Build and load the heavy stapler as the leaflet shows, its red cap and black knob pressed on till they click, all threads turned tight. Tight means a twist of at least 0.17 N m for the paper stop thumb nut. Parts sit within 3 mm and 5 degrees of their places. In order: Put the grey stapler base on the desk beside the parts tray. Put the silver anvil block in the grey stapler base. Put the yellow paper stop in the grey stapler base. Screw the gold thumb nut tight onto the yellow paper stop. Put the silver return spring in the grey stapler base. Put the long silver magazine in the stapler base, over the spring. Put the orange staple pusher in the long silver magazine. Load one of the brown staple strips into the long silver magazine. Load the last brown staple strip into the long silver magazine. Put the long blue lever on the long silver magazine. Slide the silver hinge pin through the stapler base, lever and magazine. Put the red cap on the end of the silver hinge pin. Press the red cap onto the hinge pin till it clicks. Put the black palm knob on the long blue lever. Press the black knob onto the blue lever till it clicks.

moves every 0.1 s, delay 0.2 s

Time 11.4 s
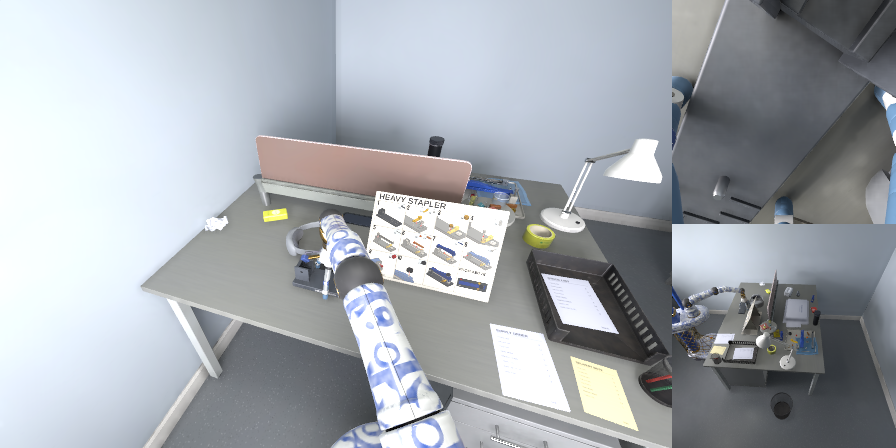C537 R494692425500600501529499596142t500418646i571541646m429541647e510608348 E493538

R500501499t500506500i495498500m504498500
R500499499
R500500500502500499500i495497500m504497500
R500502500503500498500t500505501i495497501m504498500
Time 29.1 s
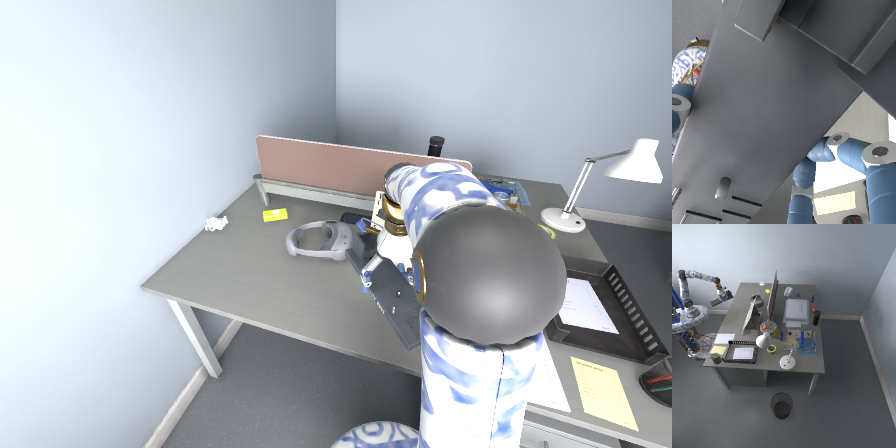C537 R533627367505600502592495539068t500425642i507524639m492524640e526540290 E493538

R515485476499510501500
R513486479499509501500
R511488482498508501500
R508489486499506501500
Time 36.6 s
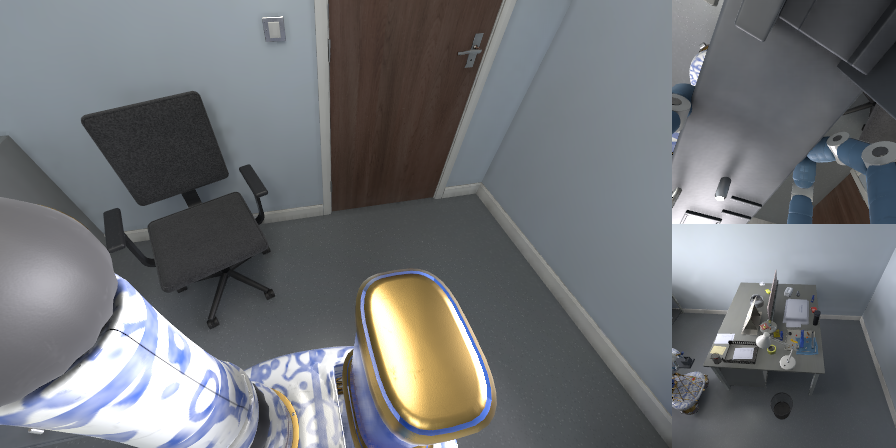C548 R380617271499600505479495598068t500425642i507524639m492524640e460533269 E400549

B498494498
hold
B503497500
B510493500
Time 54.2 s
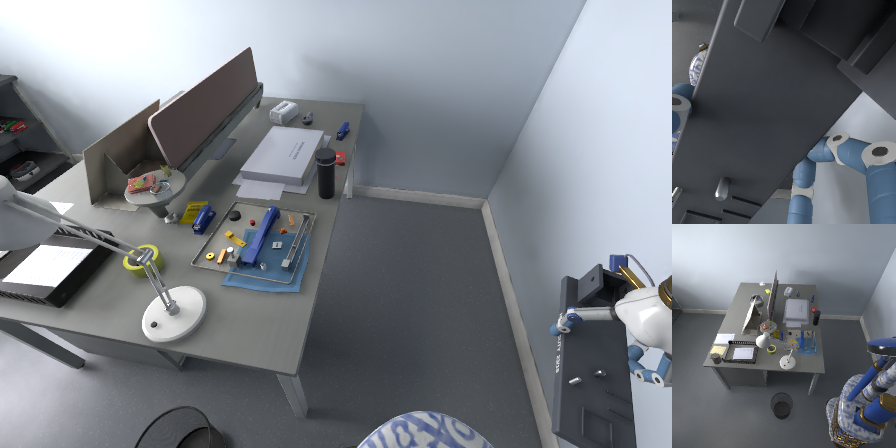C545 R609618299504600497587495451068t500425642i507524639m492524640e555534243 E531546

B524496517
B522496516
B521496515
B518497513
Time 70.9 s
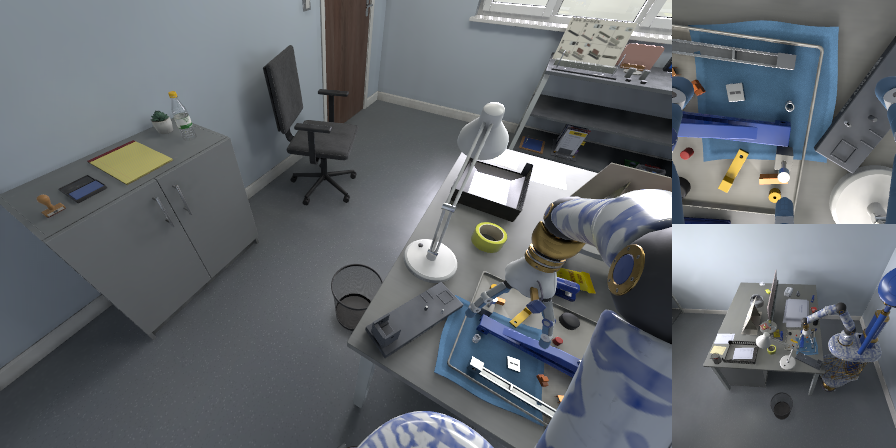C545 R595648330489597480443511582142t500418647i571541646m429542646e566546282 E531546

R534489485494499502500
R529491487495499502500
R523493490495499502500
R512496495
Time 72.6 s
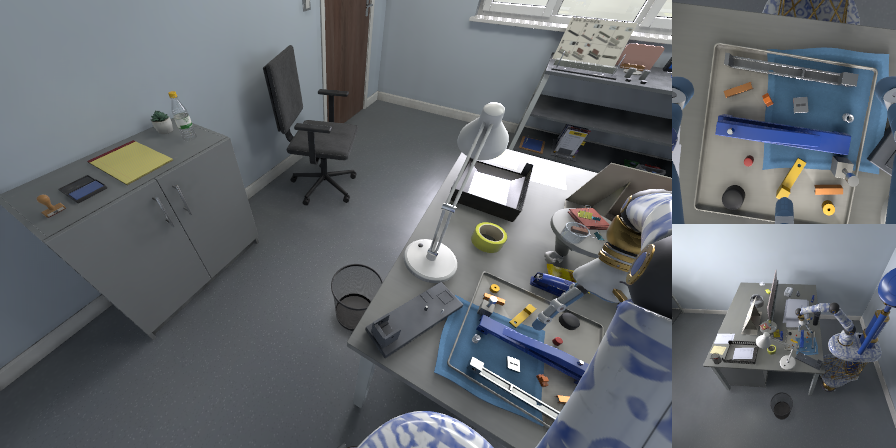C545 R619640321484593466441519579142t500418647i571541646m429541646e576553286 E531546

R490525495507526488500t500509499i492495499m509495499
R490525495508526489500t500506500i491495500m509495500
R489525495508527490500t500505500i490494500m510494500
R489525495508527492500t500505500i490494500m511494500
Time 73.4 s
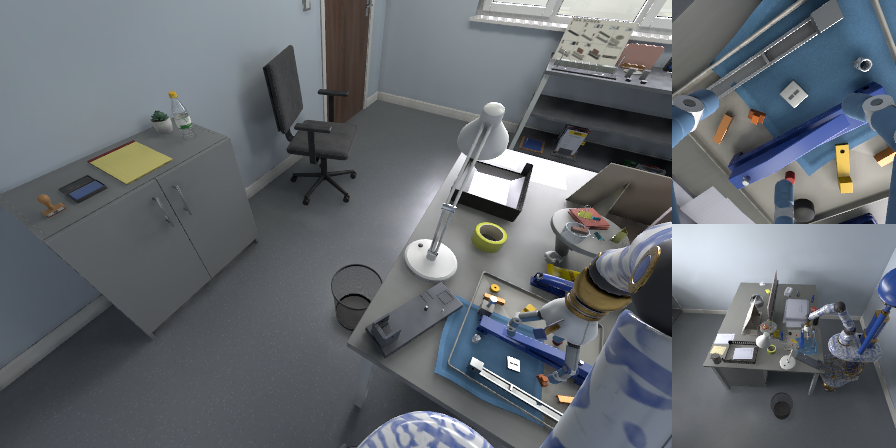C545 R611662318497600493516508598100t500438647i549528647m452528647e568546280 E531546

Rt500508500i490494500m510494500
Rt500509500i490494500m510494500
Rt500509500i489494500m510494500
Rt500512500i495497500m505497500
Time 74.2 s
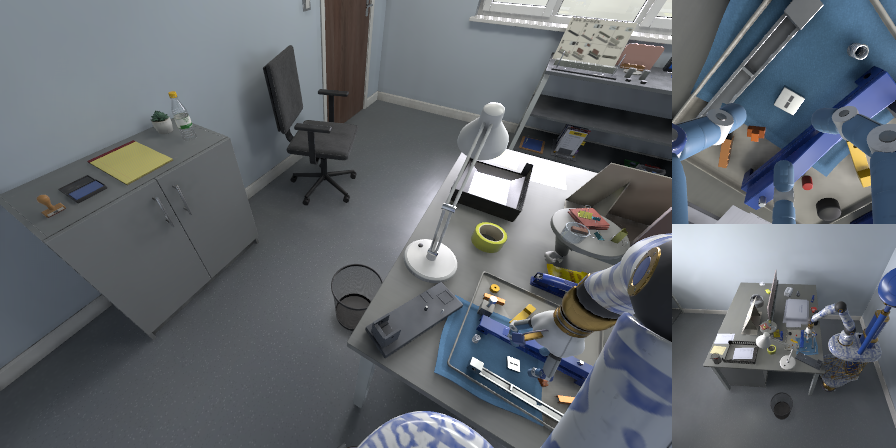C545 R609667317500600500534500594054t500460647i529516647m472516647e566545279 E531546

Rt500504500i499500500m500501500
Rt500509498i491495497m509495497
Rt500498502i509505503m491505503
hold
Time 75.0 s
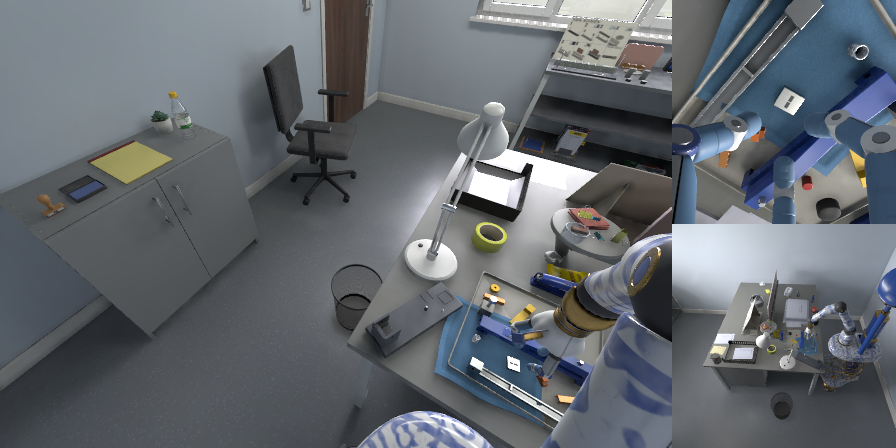C545 R609667317500600500534500594042t500471646i525515646m475514646e566545279 E531546

R499508500500501500500
R499520499
R500528499500501500500
R500532499500501500500
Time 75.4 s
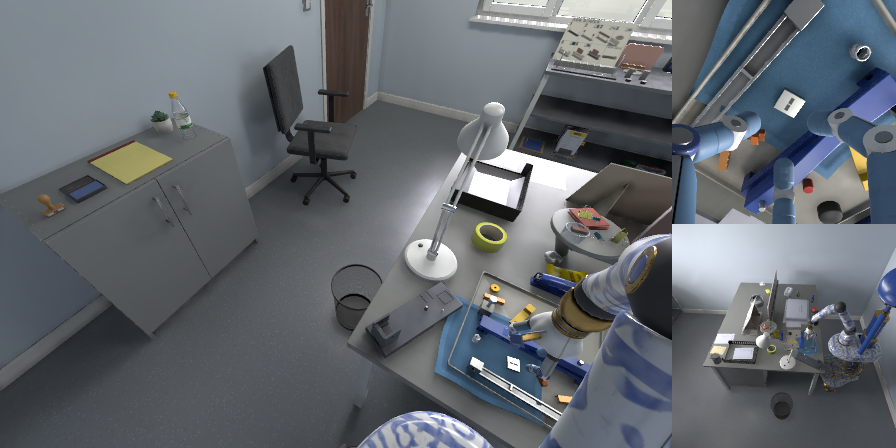C545 R609669317500600500534500594043t500471646i526515646m474515647e567546280 E531546

R500532500500501500500e510517520
R500528500e509515517
R500520500
R500514499
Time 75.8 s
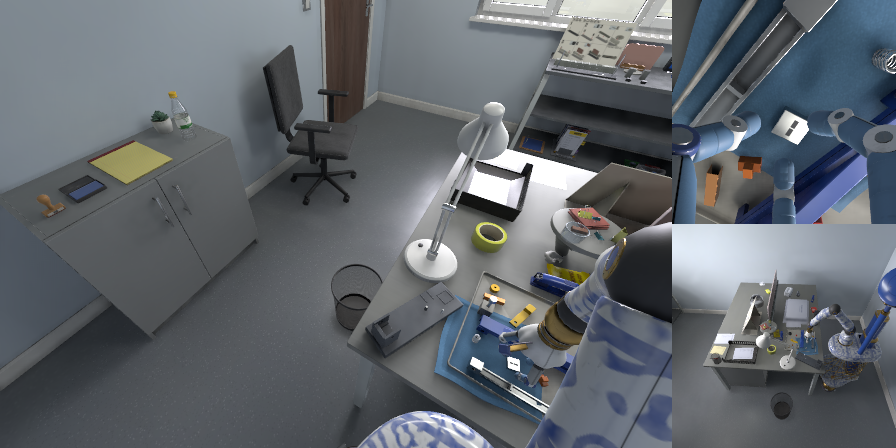C545 R608683317500600500536500593043t500471646i526515646m474515647e572552288 E531546

R500509500
R500503500
hold
Ri500501501
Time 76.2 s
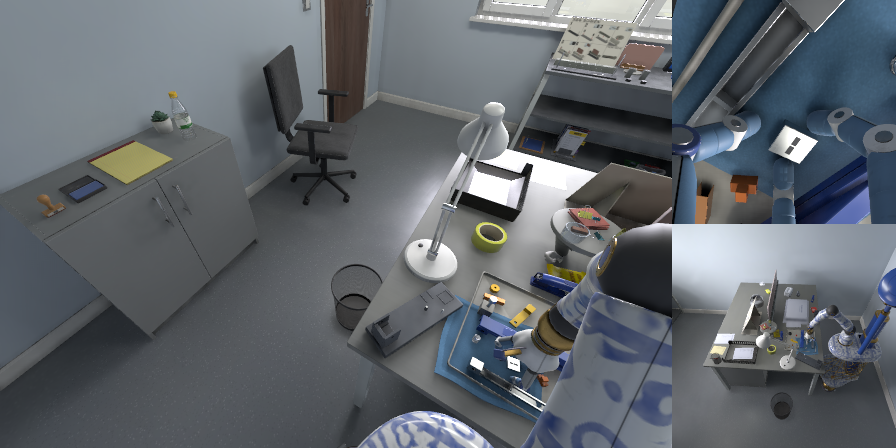C545 R609688317500600500536500593043t500471646i526514646m474514646e575556291 E531546

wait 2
R500500500
Rt500505500i496498500m505498500
Rt500511500i491495500m510495500
Rt500506500i495497500m505497500
R500500499t500505498i492496497m508496497
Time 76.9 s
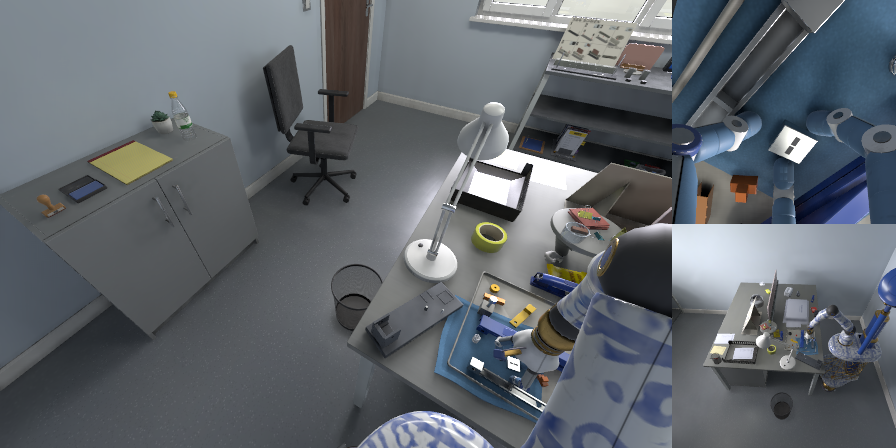C545 R608688317500600500536500593039t500473646i524514646m476514647e575556291 E531546

R500500499t500509495i485492492m515492492
Rt500515492i477487487m523487487
Rt500514493m523489487
Rt500510495
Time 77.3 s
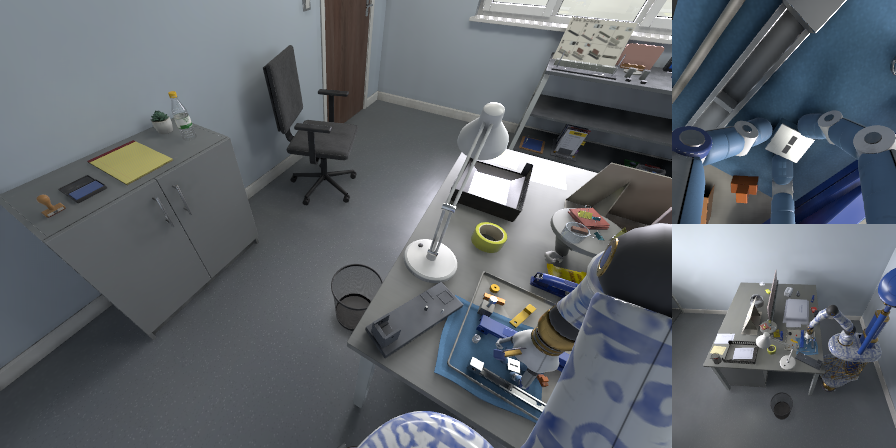C545 R608688316500600500536500593024t500483644i520508645m480509645e575556291 E531546

Ri478492488
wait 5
R500499499
hold
hold
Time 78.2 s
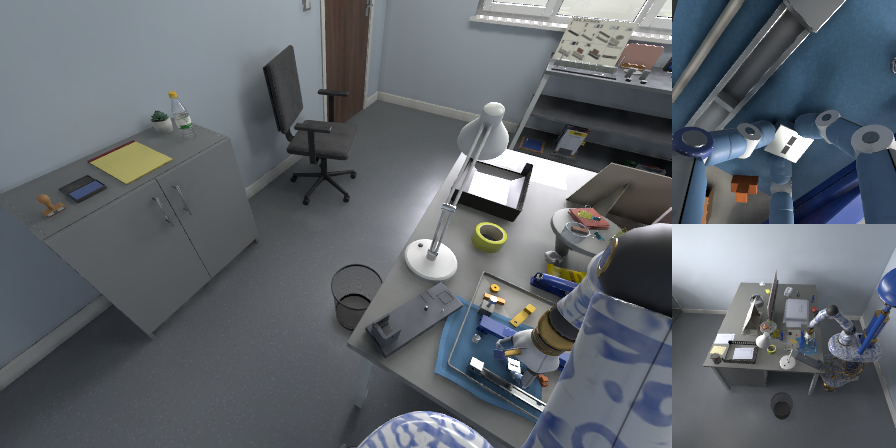C545 R608688316500600500536500593022t500484643i519507645m481508645e575556291 E531546

R500498500
R500491500
R500483500
R500475500
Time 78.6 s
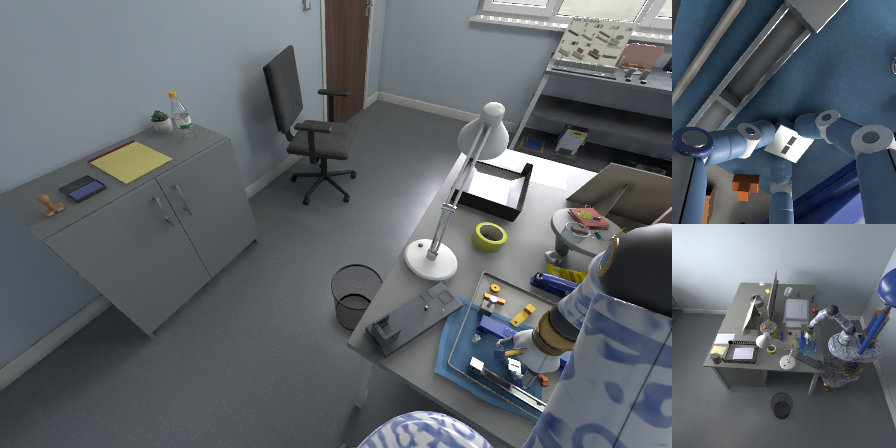C545 R608687316500600500536500593022t500484643i519507645m481508645e574555291 E531546

R500473500i477493488m523492488
R500482500
hold
hold
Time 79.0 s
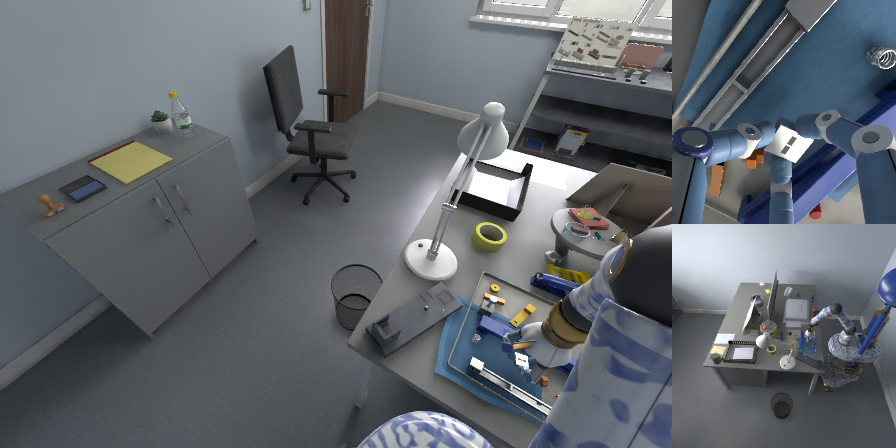C545 R609677316500600500536500593022t500484643i519508645m481508645e570550286 E531546

R500500500
R500497500
R500486500
R499473502500501500500
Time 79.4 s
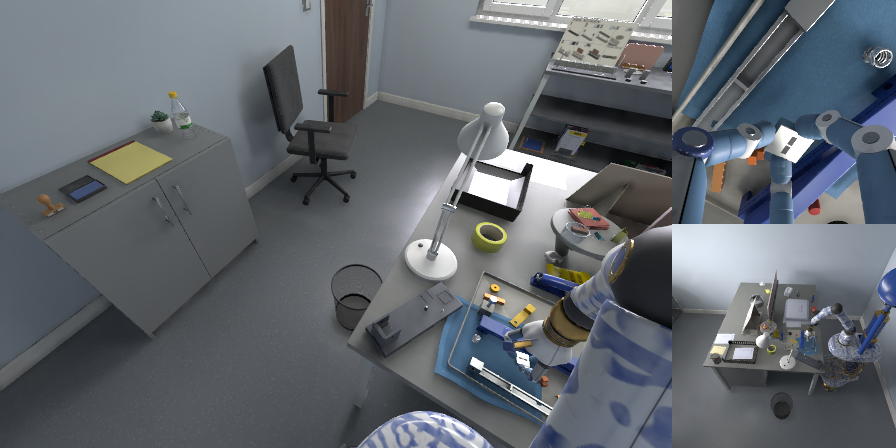C545 R608677316500600500536500593022t500484643i519508645m481508645e569550285 E531546

R493468511500505501500
R486470522500509501500
R479480532499514502500t500509496m524493488
R474490539499517502500
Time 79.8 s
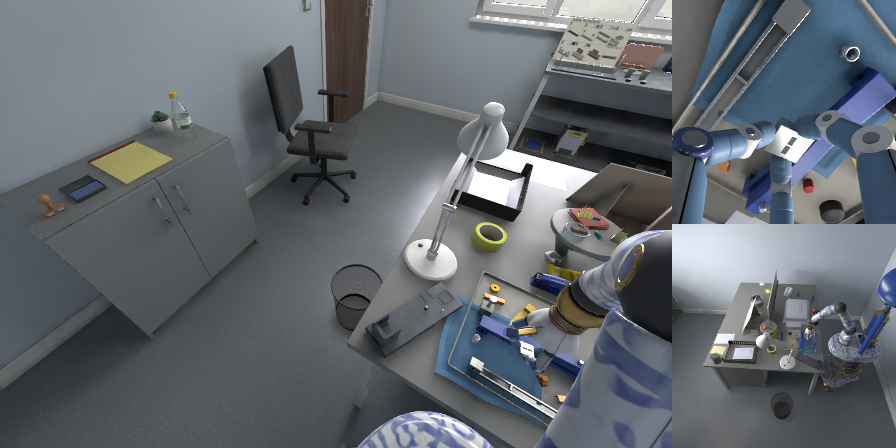C545 R606666320499600500540500591022t500484643i519508645m481508645e565546281 E531546

R472497543500518502500
R471499543500519503500
R472500543500519503500
R472501543500519502500
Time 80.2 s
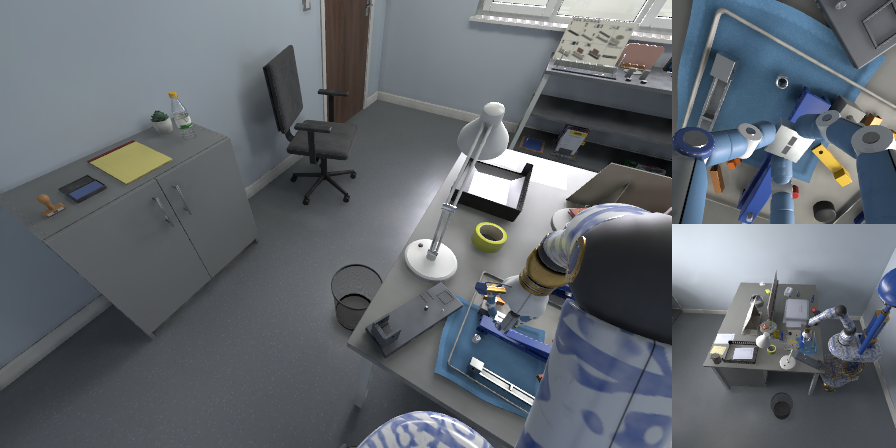C545 R593661339495600499565504576022t500484643i519508645m481509645e557548287 E531546

R472503543500519502500
R473507540499518503500i476493488m524493487
R479516532499514502500e490522524
R485525523500509501500e492521521
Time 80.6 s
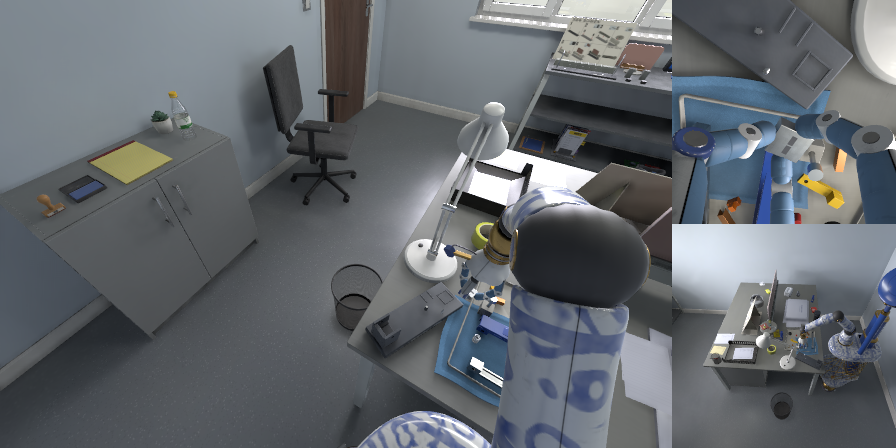C545 R581662355492600499581507558022t500484643i519508645m481509645e553554295 E531546

R493527512501505501500t500508496i476493487
R499524503
R501514499
R500505499i475493487
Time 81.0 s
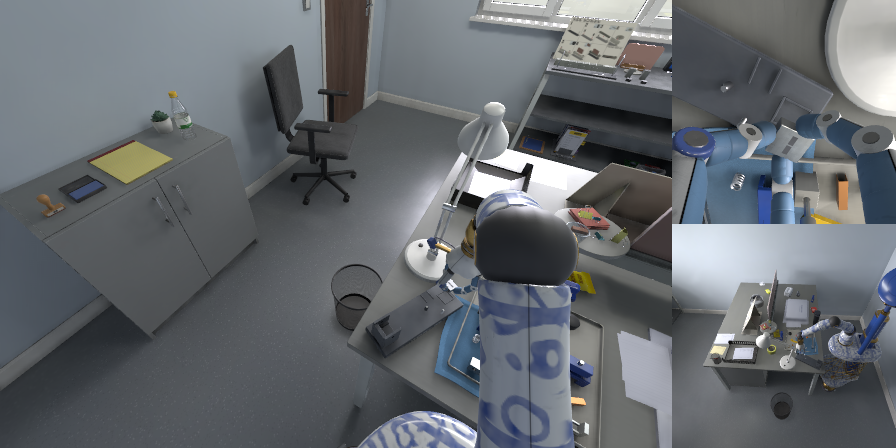C545 R575673363490599499588509547022t500485643i519508645m481509645e550563304 E531546

hold
hold
R501508500t500505498i479496490m521495490
R501516499500499499500t500502499i482497492m518496492
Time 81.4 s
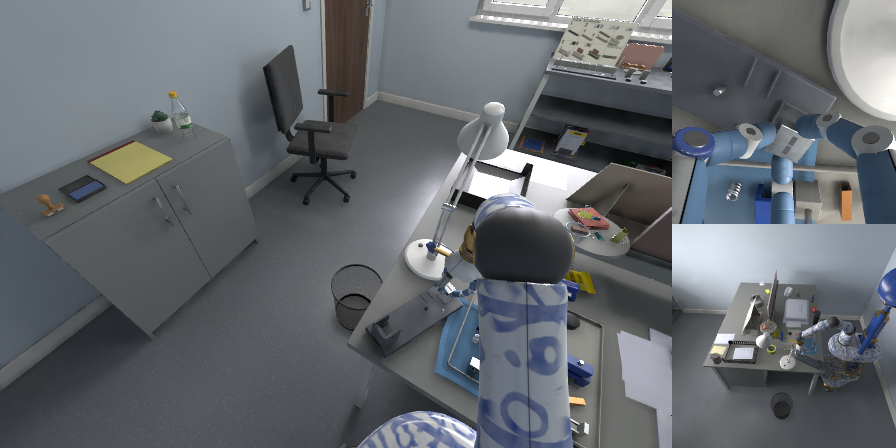C545 R575675363490599500588509547022t500485643i519508645m481509645e551564305 E531546

R500516500t500501500i483498493m516497493
R500511500500499500500t500500501i485498494m515498494
R500505500t500499500i486499494m514498494
Rt500499500i487499495m513499495
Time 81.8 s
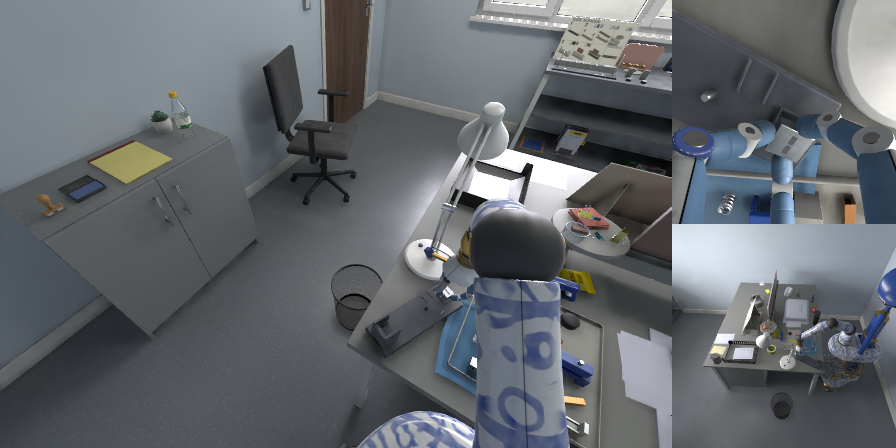C545 R576681363491600499587509548023t500483644i519509645m481509645e551567307 E531546

hold
Rt500502499i490496496m510496496
R500500499i490497496
hold
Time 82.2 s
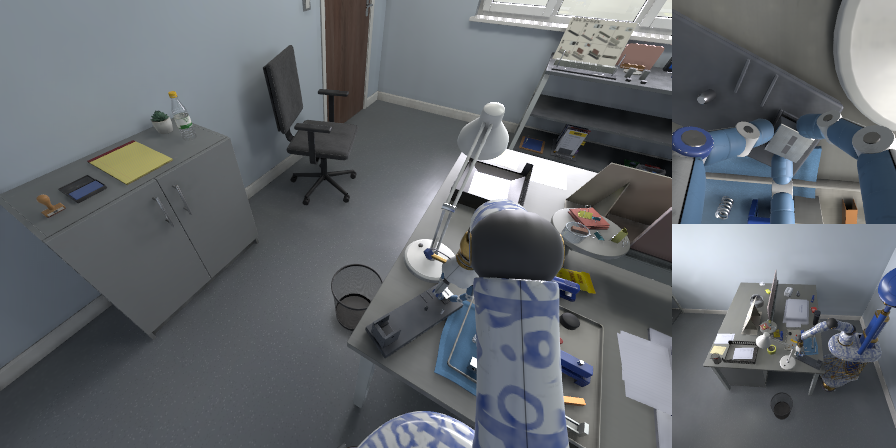C545 R576682363490600499587509548024t500482644i519509645m481509645e551568308 E531546

R500500499m510498496
R500501499501499500500
R500502500t500501500
R500503500500500500500
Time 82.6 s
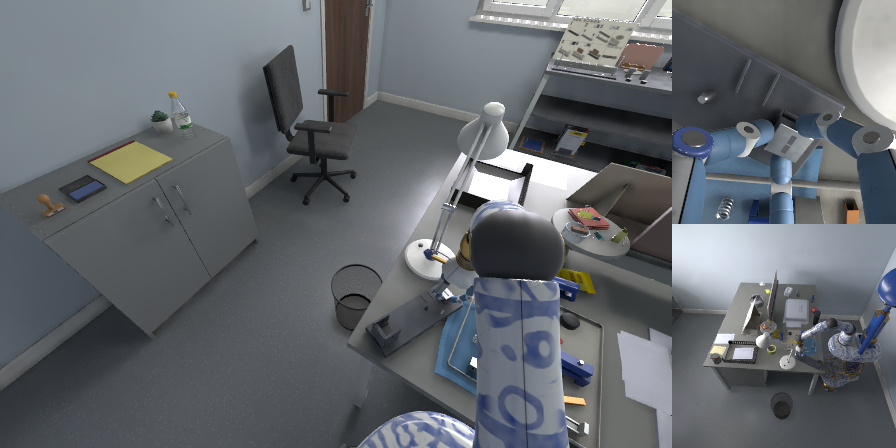C545 R576682362490600499587509548024t500482644i520508645m480508645e551567308 E531546

R500503500
R501501499
R503500499m510499497
R504500499i490498497
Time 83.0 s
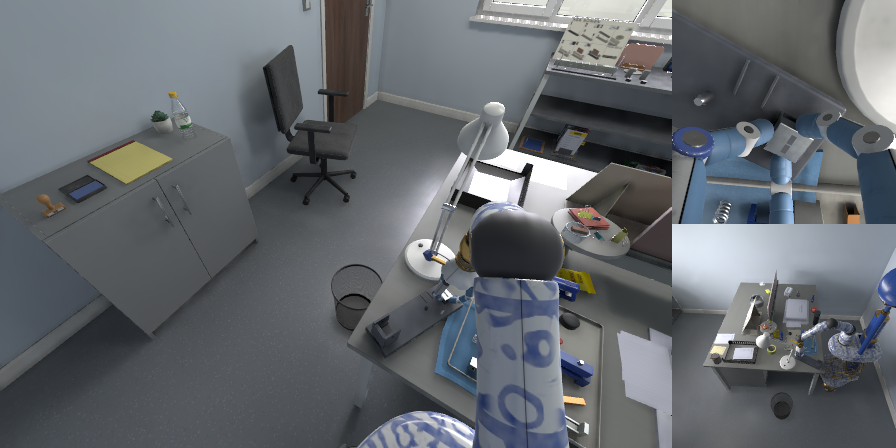C545 R576683362490600500587509549024t500482644i520508645m480508645e552568308 E531546

R503500499
R503500498m509499497
R503500498i489499496
R502501499499500496500
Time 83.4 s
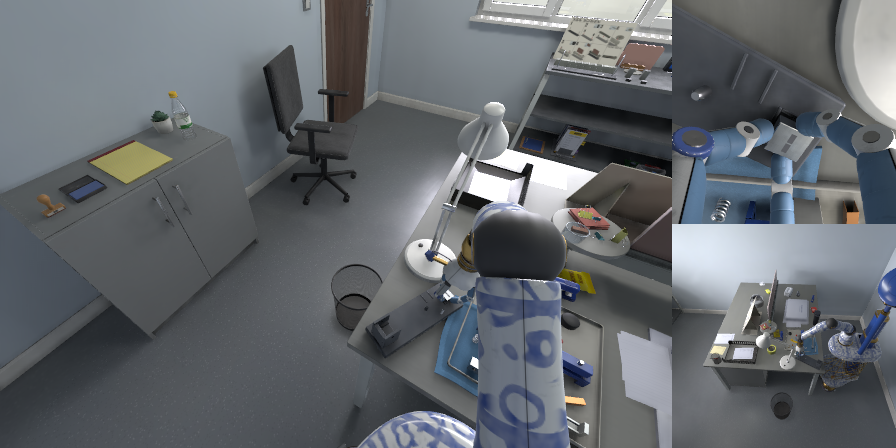C545 R577683362490600500587509549024t500482644i521508646m481508645e552568308 E531546

R501501500497500491500i488500496m507499497
R499502500497500488500t500502499
R499502500497499489500i487501496
R499502499498500493500
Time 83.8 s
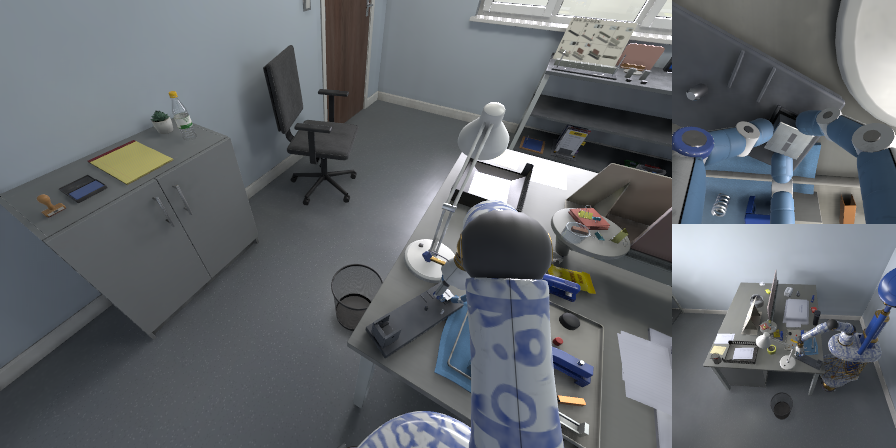C545 R577684362498600498587503549024t500482644i521507645m482508645e549568309 E531546

hold
R500502499499500499500m508498497
hold
R500502499
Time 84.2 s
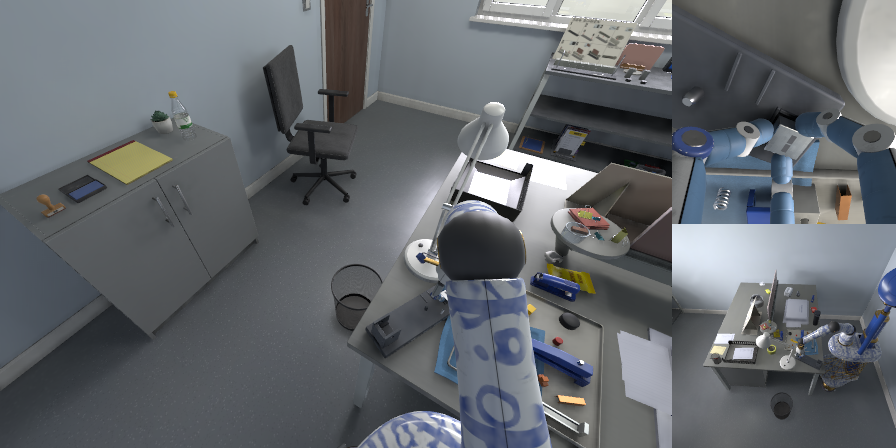C545 R577684362506600497587496549024t500482644i520507645m481509645e543569309 E531546

Ri489501497m509498497
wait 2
Rt500501500i494501499m505499499
Rt500499500i500499500m501500500
Ri501500500m499500500
R500502499t500498500i502501500m499501500
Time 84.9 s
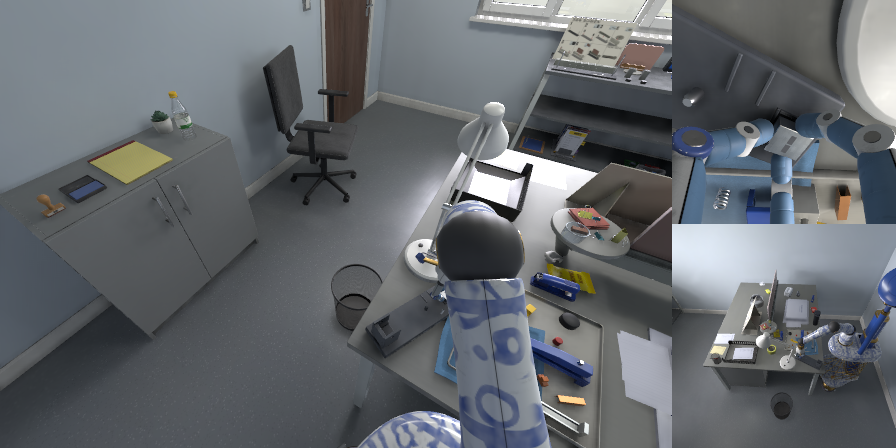C545 R576684362507600496587496550024t500482644i520508645m480509646e542569309 E531546

Rt500498500m498502500
Rt500497500i503502501m498502500
Ri503503501m498502499
hold
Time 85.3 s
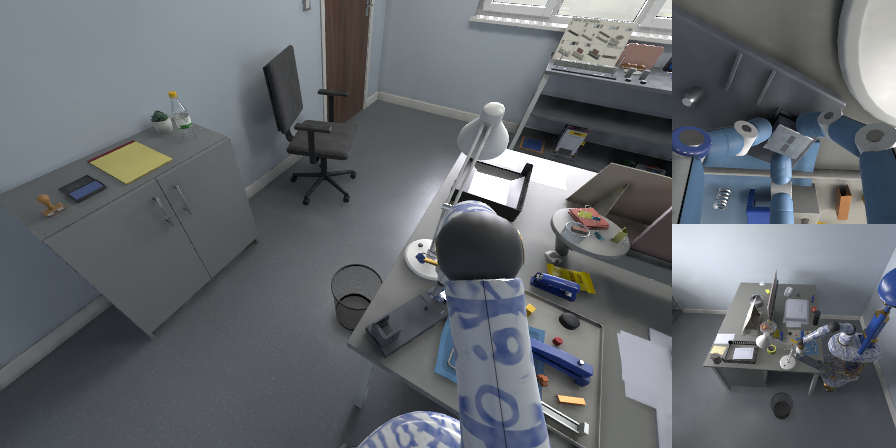C545 R576684362507600496587496549028t500480644i521507644m479509646e542570309 E531546

Ri504504502
hold
R500498500i504504502
R500492500
R499485500
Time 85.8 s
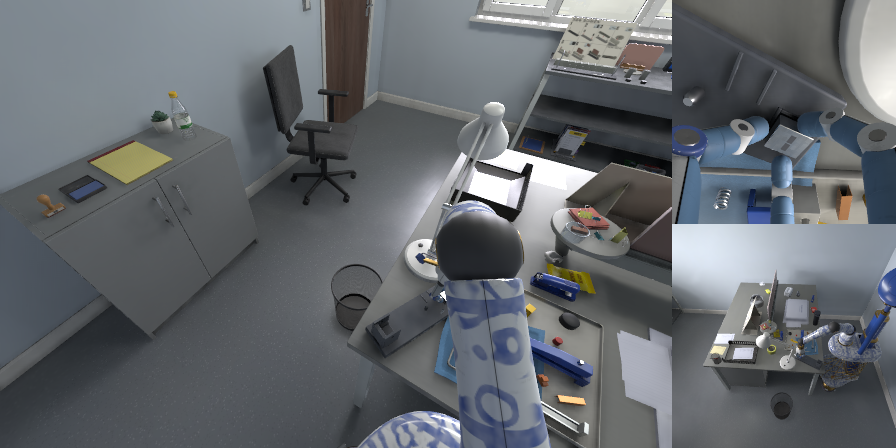C545 R576684362507600496587496549031t500478644i522508644m477511645e542570309 E531546

R499479500t500497501i499501501m499501501
R500475500t500496502i499501501m499502501
R501472500t500495502i499502501
R500478500
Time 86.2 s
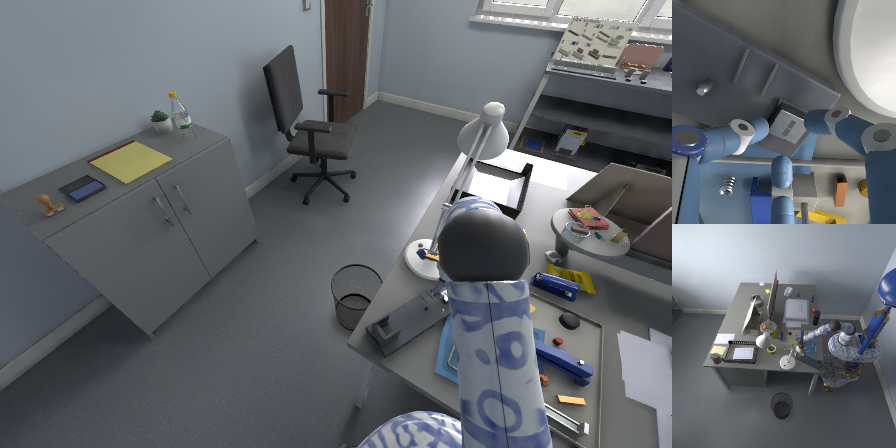C545 R576677362507600496587496550036t500477645i525512646m476512646e542565306 E531546

R500489500m500501500
Rt500499500
Rt500499500
hold
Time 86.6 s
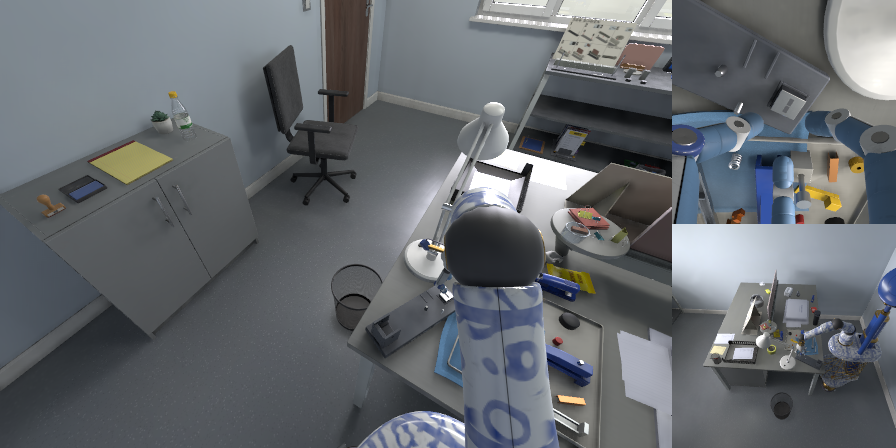C545 R576669362507600496587496550039t500473646i524514647m476513646e542562303 E531546

R504494499
R511484498
R522481496500500501500
R534485495
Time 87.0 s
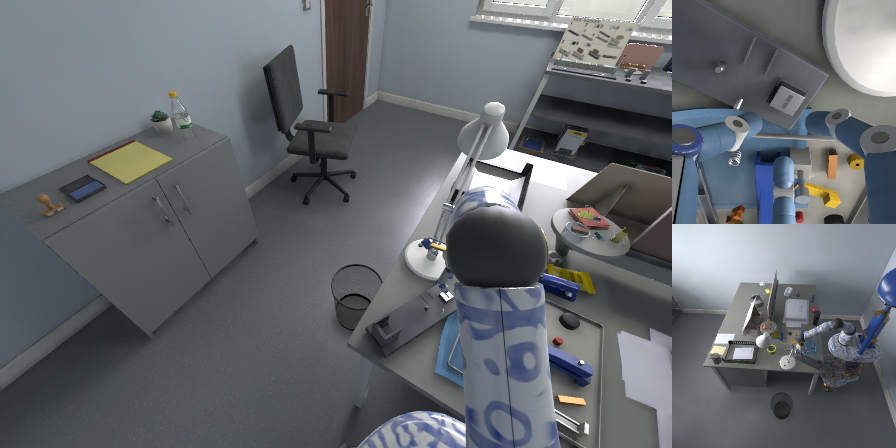C545 R578668362507600496587496550040t500472646i524514647m476513646e542562303 E531546

R543491493501499502500e521501501
R549496492501498502500e526503502
R552498492501498502500e531506503
R552499492501498502500
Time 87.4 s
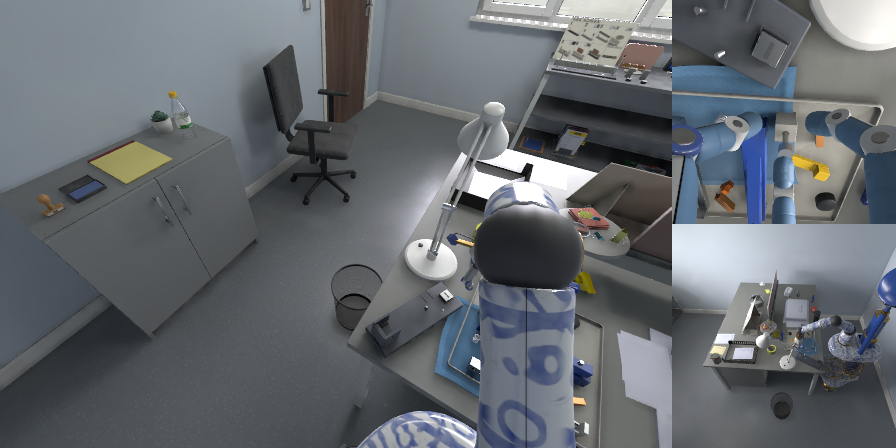C545 R593662360505600497586498550040t500472646i524514647m476513646e549560302 E531546

R551501492502498502500
R551501492
R547503493501499501500
R541505494501499501500
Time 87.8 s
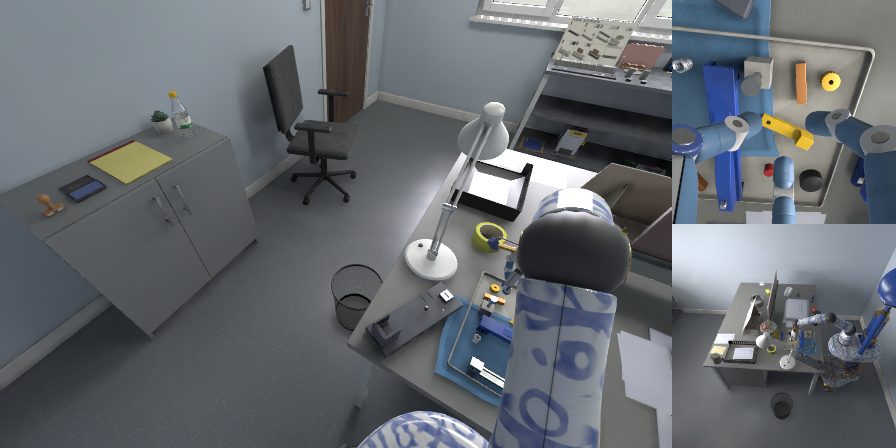C545 R616662357502600499585499553040t500472646i524514647m476513646e563564303 E531546

R534508494501499501500
R525512496
R515511498
R506506499
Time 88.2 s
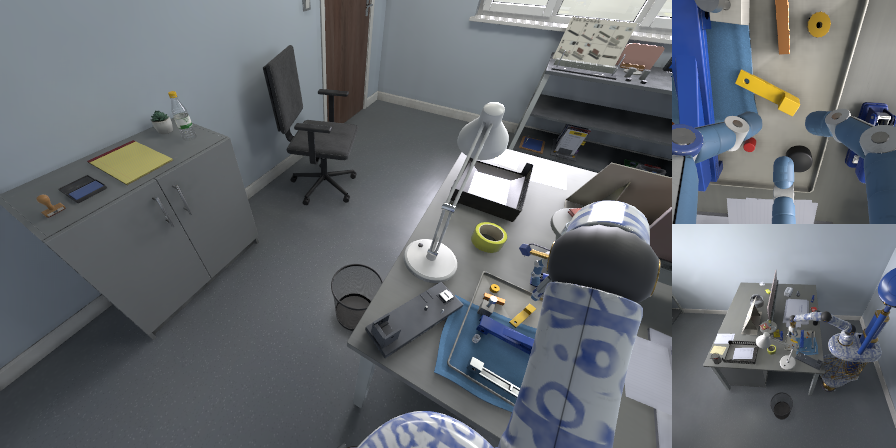C545 R633664355500600500584501554040t500472646i524514647m476513646e576570304 E531546

hold
hold
hold
R499509501500499500500
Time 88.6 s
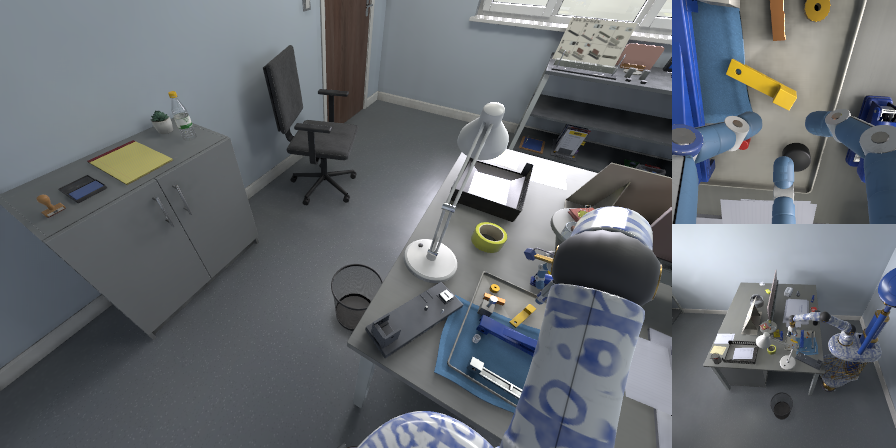C545 R635667354500600500584500554040t500472646i524514647m476513646e579573305 E531546

R498520501
R498527501500498500500
R498528500
R498526500
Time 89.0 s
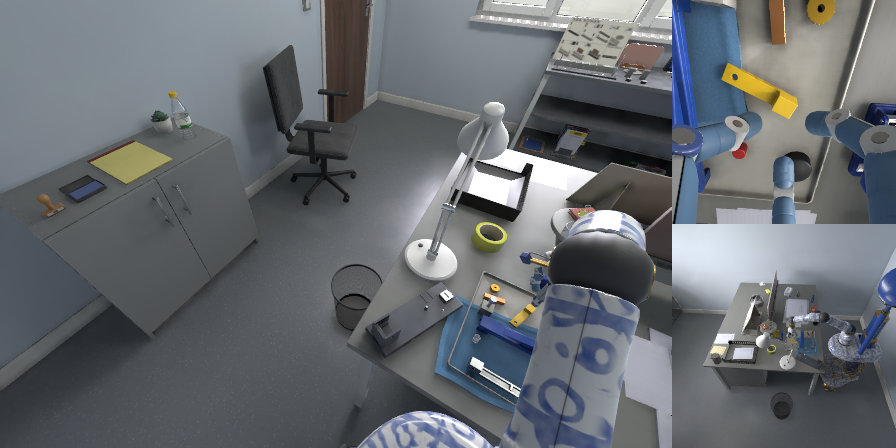C545 R635673355500600500584500555040t500472646i524514647m476513646e579574306 E531546

R499522500
R500517500
R500513500
R500506500501499499500
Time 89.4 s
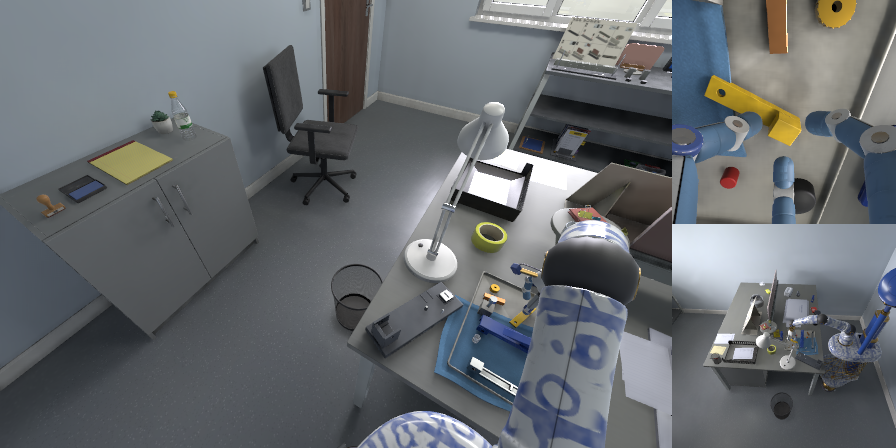C545 R634683355500600500583500556040t500472646i524514647m476513646e581580308 E531546

hold
R500500500500500500500
hold
hold
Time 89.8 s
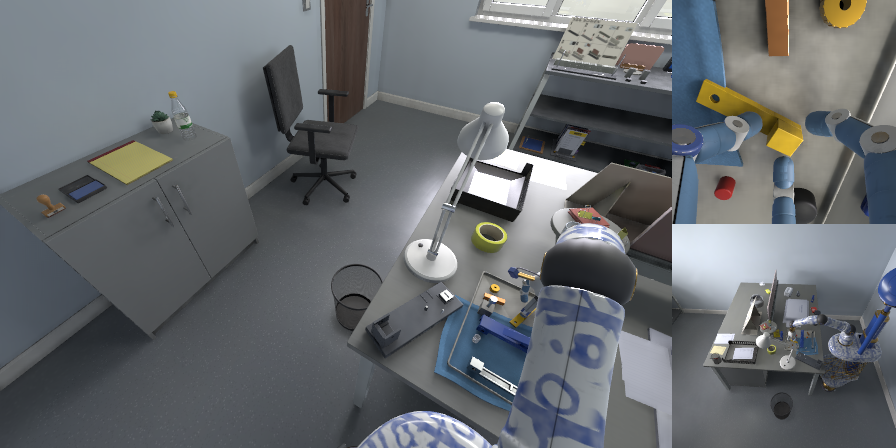C545 R634686355501600501582499557040t500472646i524514647m476513646e581581309 E531546

Rt500502500i497499500m501500500
Rt500504500i496498500m503498500
Rt500504500i496498500
Rt500504500i496497500m503498500
Rt500504500i496497500m503498500
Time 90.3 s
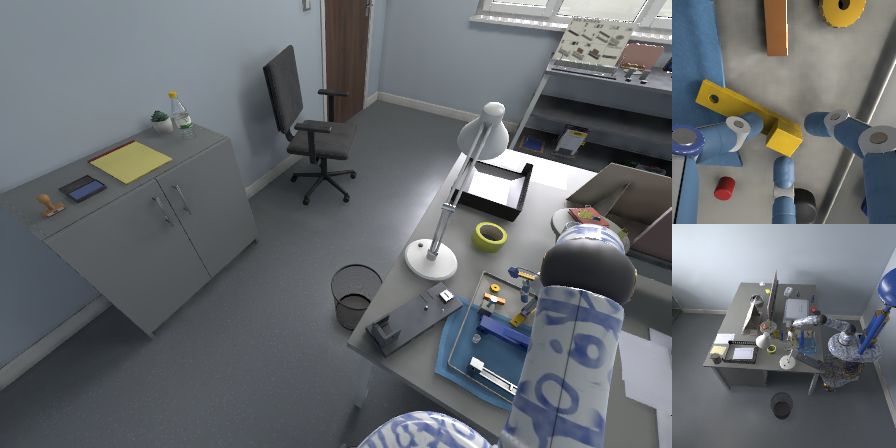C545 R634686355500600500583500556037t500474646i523513647m477513646e581581309 E531546

Rt500504500i496497500m503499500
Rt500504500i495498500m503498500
Rt500504500i495498500m503498500
Rt500504500i495498500m503498500
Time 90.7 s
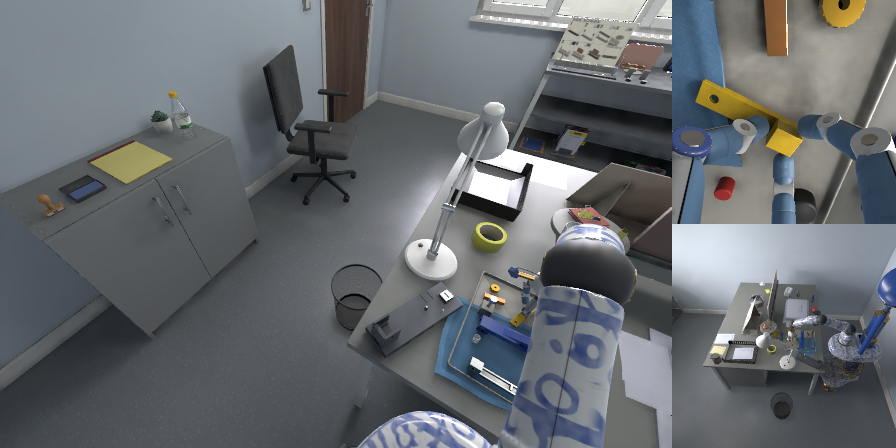C545 R634686355500600500583500556027t500479646i518510647m480511646e581581309 E531546

Rt500504500i500500499m500501500
Rt500503499i494497497m505498498
Rt500510495i485492491m514492493
Rt500515491i477487485m523487486
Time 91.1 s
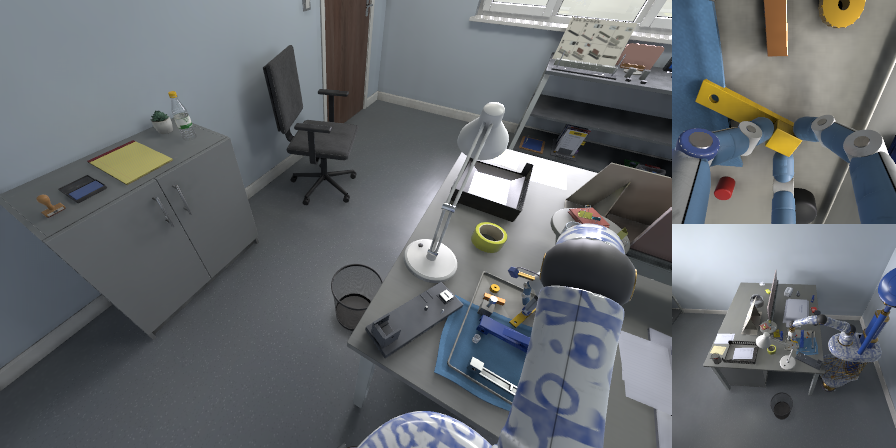C545 R634686355500600500583500556022t500483647i516509647m481510647e581581309 E531546

Rt500516490i476487484m524487485
Rt500515491i477488485
Rt500512493i476489485m523493487
Rt500511494m523495488
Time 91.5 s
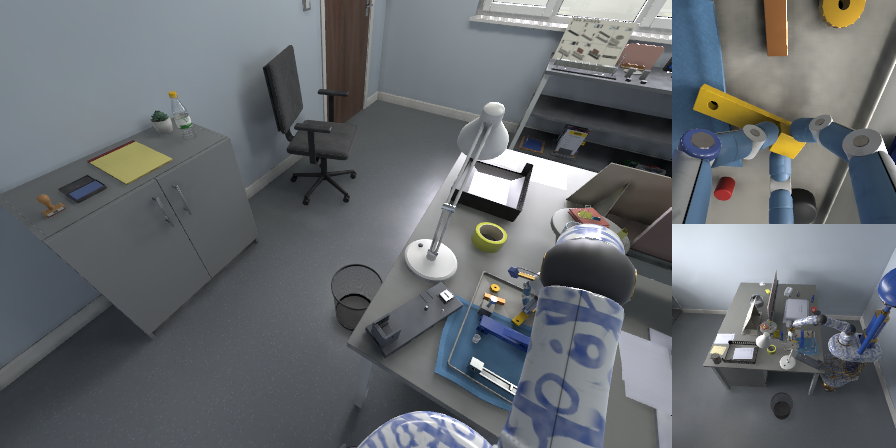C545 R634686355500600500583500556014t500487644i514506645m484505644e581581309 E531546

Rm523496488
hold
R500498500m524497488
R500491500
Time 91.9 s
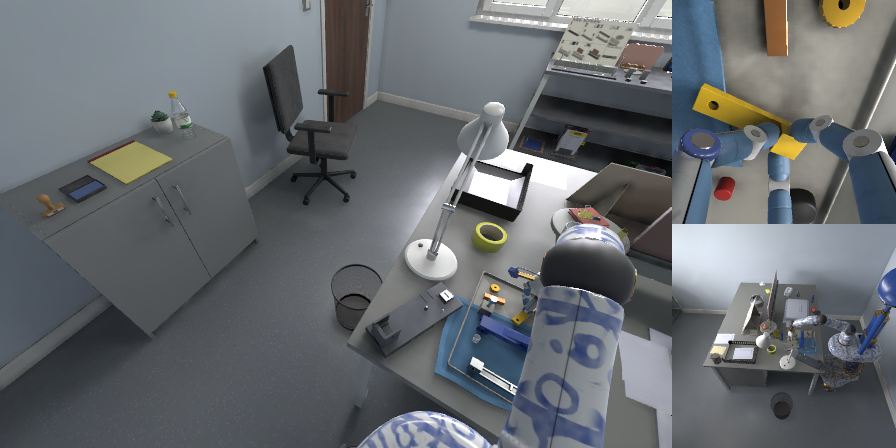C545 R634686355500600500583500556014t500488643i513507645m484504644e581581309 E531546

R500483500
R500475499t500511495m525498488
R500472499e493488496
R500481500t500510495i475488484
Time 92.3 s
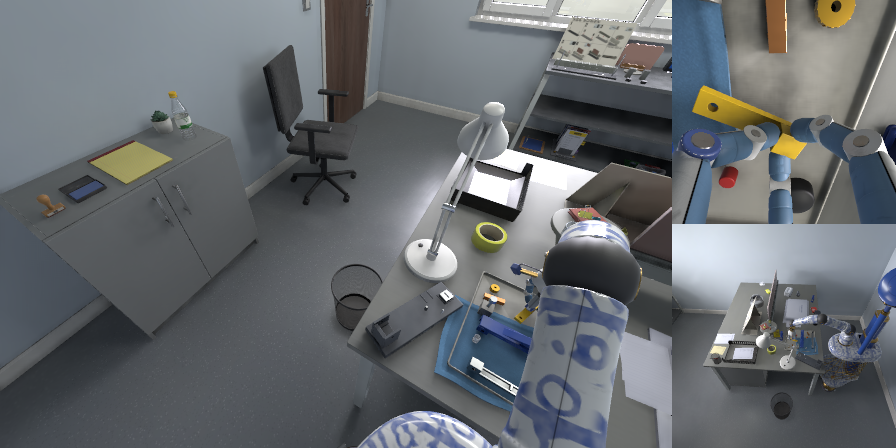C545 R634681355500600500583500556014t500488643i514507645m484505644e581579308 E531546

hold
R500499500i473489483m524496487
hold
R500497500
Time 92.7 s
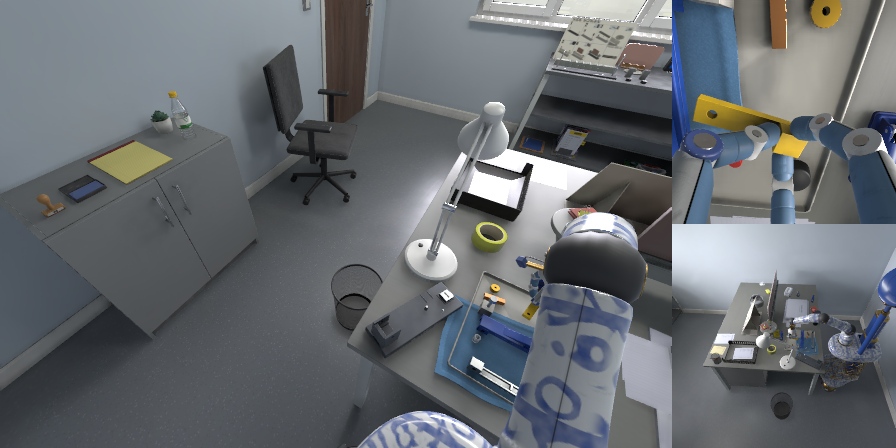C545 R634675355500600500583500556013t500488644i515506646m485507645e579576307 E531546

R500487500t500509495i473491483m524495487
R498476500500499500500
R487473501500492501500
R473475503501484501500t500508496m525495487
